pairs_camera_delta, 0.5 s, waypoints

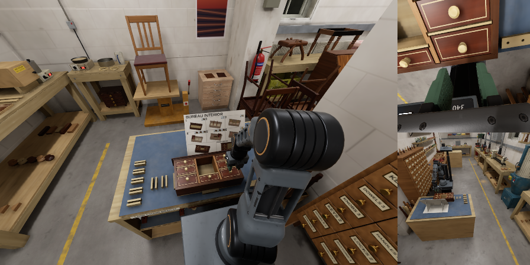R 181 176 689, 0 72 69, 98 -12 13, 37. Base. Head -11 44. Camera 1562, 0 -71 -70

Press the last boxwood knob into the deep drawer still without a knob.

position x=+4 y=-37 z=-72 rotation rx=-0.3 ry=+0.0 rz=-0.1 grip=+57 | base forward=+0 left=+0 turn_left=+0.0 | head pan=-0.1 tilt=+0.0
